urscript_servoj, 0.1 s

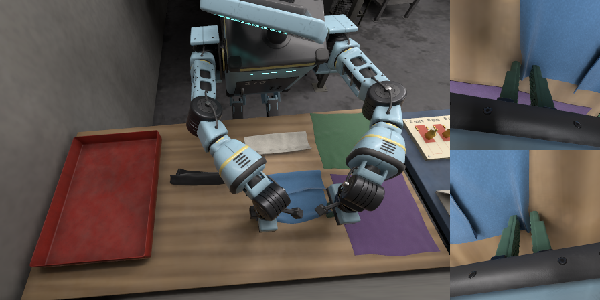R joints 131 7 -109 45 -70 85 -54, 665 -107 863, -4 0 -100, 100 -1 -4, 16. L joints 130 10 -106 48 -74 86 -54, 664 122 863, -3 0 -100, -100 0 3, 15. Torso joints 326. Base. Camera 823 -213 1597, -51 1 -86, 8 100 -4
servoj([2.2848, 0.1184, -1.9083, 0.7904, -1.2199, 1.4852, -0.9359]) # right
rq_move(218) # right
servoj([2.2680, 0.1754, -1.8450, 0.8439, -1.2870, 1.4973, -0.9359]) # left
rq_move(220) # left
set_torso([0.326])
set_base([0.000, 0.000, 0.0000])

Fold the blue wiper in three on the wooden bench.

servoj([2.2796, 0.1167, -1.9089, 0.7845, -1.2220, 1.4822, -0.9484]) # right
rq_move(225) # right
servoj([2.2643, 0.1771, -1.8467, 0.8448, -1.2885, 1.4925, -0.9279]) # left
rq_move(227) # left
